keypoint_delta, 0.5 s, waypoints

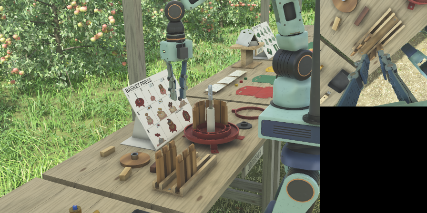R 39 387 1329, -1 100 -1, 88 1 48, 24. Base. Camera 1509, -2 31 95, 100 6 0

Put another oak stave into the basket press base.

R500500501501500499501500499 B500517500
